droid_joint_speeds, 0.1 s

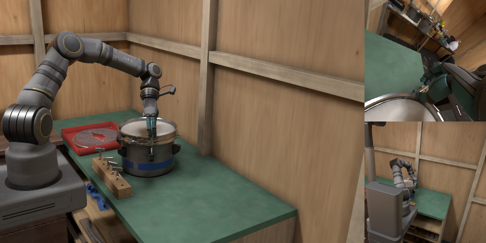R joints -48 44 -43 83 -3 90 137, 458 44 181, 4 -10 -99, -60 -80 5, 26, tips 10 19 105, 20 57 105, 6 59 105. Torso joints 568. Base. Camera -92 -998 618, 51 80 -32, 85 -53 2

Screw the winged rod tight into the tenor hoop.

[-0.31, -0.49, -0.09, 0.47, -0.05, 0.06, 0.16, 0.68, 0.011, 0.003, 0.000, 0.000, 0.000, 0.000, 0.000, 0.000, 0.000, 0.000, 0.000, 0.000, 0.00]
